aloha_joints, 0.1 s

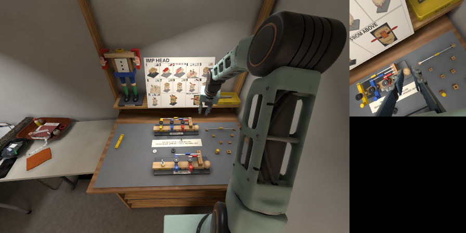R joints 17 29 14 100 -10 34 15, 609 -54 1062, 30 -1 -95, -22 -97 -6, 26. Torso joints 446. Base. Camera 3 133 1587, 73 -2 -68, -2 -100 0
[0.295, 0.510, 0.247, 1.747, -0.176, 0.596, 0.270, 0.19, 0.446, 0.000, 0.000, 0.000]

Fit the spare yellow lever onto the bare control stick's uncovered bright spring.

[0.234, 0.511, 0.305, 1.767, -0.274, 0.629, 0.104, 0.19, 0.446, 0.000, 0.000, 0.000]
